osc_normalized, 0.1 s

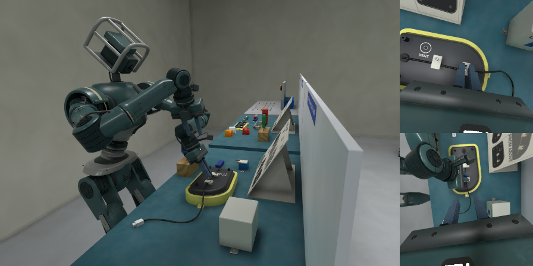R 467 -137 314, 5 39 -92, 98 14 11, 33. L 482 -38 106, 49 1 -87, 1 -100 0, 8. Base. Camera 804 -916 524, -36 90 -25, 93 36 -4

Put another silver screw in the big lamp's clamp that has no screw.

[0.000, 0.000, 0.000, 0.000, 0.000, 0.000, 0.41, 0.021, -0.003, -0.018, 0.000, 0.000, 0.000, 0.85, 0.000, 0.000, 0.000]
